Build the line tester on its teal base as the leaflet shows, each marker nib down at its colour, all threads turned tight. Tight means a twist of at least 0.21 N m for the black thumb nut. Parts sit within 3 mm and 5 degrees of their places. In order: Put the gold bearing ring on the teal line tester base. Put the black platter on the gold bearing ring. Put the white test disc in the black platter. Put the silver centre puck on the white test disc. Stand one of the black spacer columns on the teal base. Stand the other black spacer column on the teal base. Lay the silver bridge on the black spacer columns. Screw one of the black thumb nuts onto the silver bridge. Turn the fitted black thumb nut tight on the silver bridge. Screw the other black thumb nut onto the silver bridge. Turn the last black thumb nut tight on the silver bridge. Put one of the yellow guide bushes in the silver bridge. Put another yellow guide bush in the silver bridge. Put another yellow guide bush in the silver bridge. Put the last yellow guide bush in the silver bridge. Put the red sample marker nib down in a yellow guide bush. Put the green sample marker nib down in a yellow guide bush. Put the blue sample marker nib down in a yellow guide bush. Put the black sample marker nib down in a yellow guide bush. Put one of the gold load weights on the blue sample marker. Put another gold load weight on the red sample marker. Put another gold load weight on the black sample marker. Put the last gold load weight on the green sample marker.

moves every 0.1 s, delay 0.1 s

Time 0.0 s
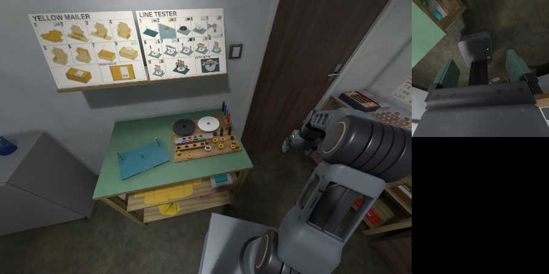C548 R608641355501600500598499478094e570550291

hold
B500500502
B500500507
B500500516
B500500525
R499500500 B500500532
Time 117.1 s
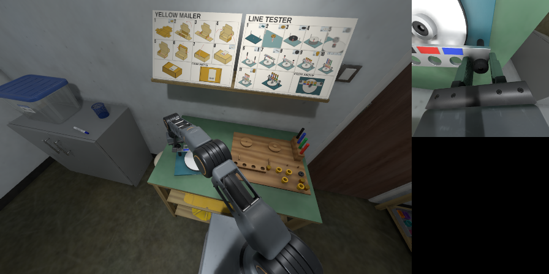C548 R460667383500600500404500471032e505595315

R501500500500500500500
R501500500
hold
hold
R501500500500518500500
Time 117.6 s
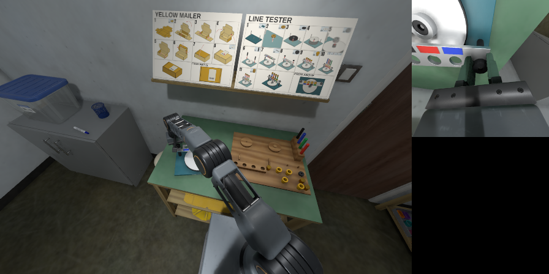C548 R460667383500600500404500471025e505595315

R501500500500536500500
R501500500500549500500
R501500500500555499500
R501500500500558499500
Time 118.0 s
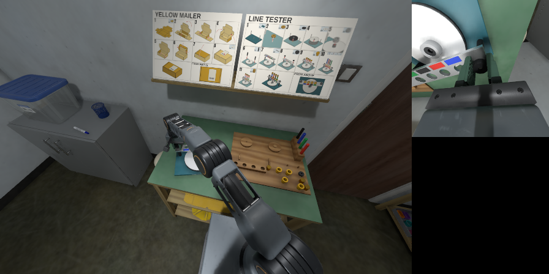C548 R460667383500600500403500523025e505595315

R501500500500559499500
R501500500499559499500
R501500500499559499500
R501500499499558499500
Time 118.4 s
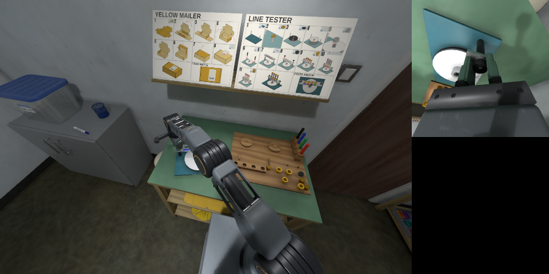C548 R459667383499600501453499588025e505595315

R502500499499558499500
R502500499499558499500
R502500499499558499500
R502500499498559499500
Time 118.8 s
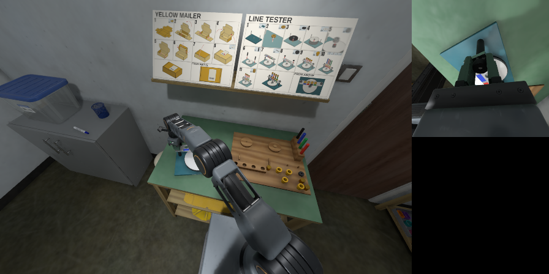C548 R459667383499600501535499594025e505594314

R502500499498559499500
R502500499498558499500
R501500499499559500500
R501500499499559500500
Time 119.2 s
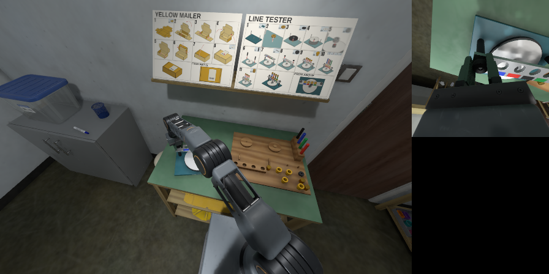C548 R459667383500600501593500536025e505595315

R501500499499558500500
R501500499499558500500
R501500499499559500500
R501501499499558500500
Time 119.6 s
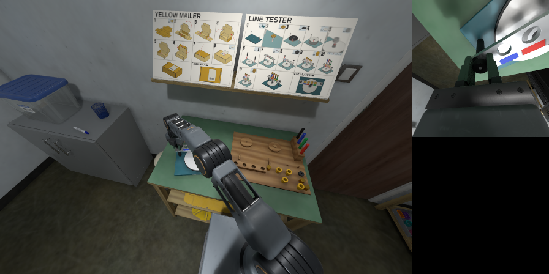C548 R459667383500600501589500454025e505595315

R501501499499558500500
R501501499499558500500
R501501499499559500500
R501501499499558500500
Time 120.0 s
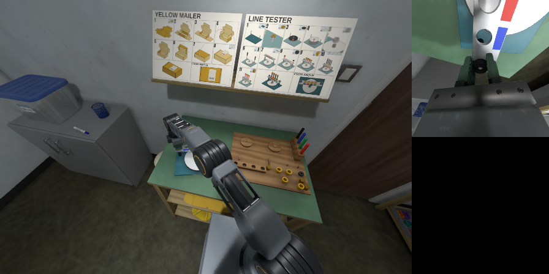C548 R460667383500600501524501403025e505595315

R501501499499557500500
R501501499499552500500
R501501499499545500500
R501501499499527500500
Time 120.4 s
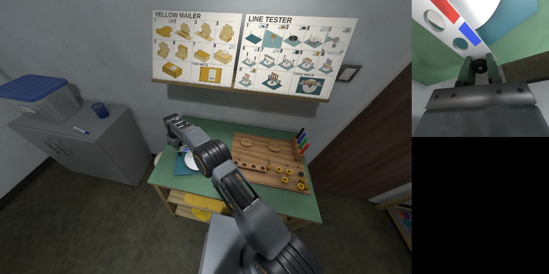C548 R460667383500600501449501414025e505595315

hold
R501500499499502500500
hold
hold
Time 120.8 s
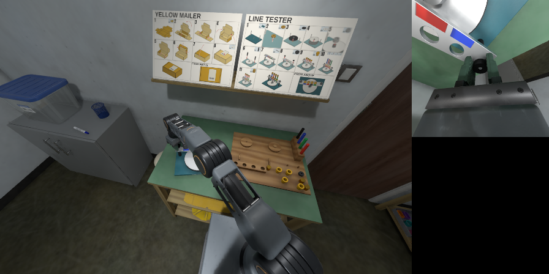C548 R460667383500600501435501424025e505594315

R501500499499499500510
R501500499499499500509
hold
hold
R500501500499497500500
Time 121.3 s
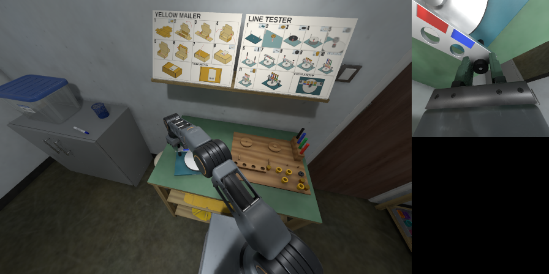C548 R460667383500600500435500424034e505594315

R499501500500482500500
R499501500500465501500
R499501500500451501500
R500501500500444501500
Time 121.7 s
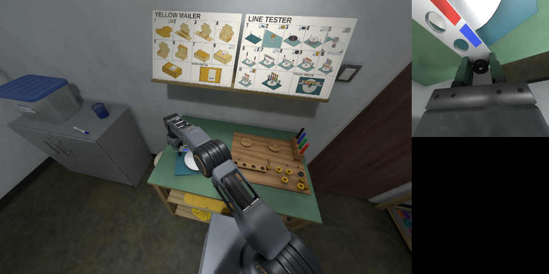C548 R460667383500600500464500407034e505595315

R499501501500440501500
R499501501500440501500
R500501500500440500500
R500501499500441500500
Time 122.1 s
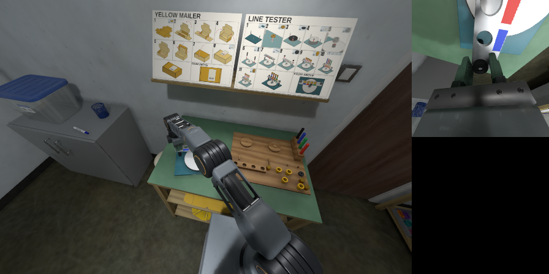C548 R460667383500600500547500412034e505595315

R499501499500441501500
R499501499499440501500
R499501499499440500500
R500501501500441500500
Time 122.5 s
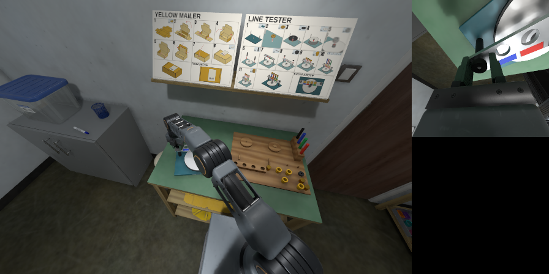C548 R460667383500600500598500478034e505595315

R500501500500440501500
R500501499500441501500
R499501500500440501500
R499501501500440501500
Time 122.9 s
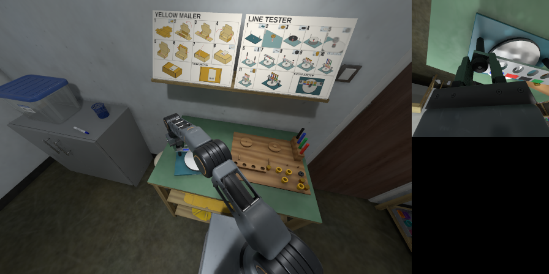C548 R460667383500600500581500559034e505595315

R499501501500440501500
R500501501500441501500
R500501501500441501500
R500501501500441501500
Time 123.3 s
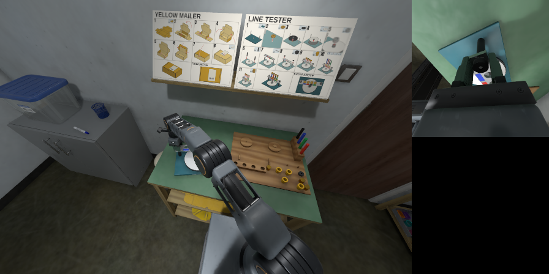C548 R460667383500600500507500600034e505595315

R499501500500446501500
R499501500500455500482
R499501499500473500500
hold
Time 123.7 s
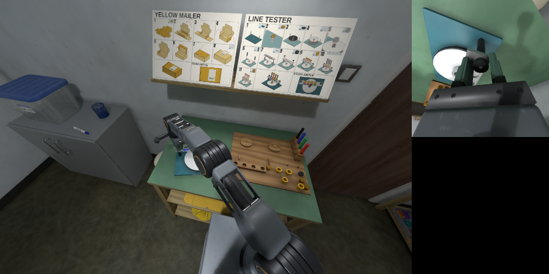C548 R460667383500600500440500580034e505595315

R499501499500498500500
hold
hold
hold
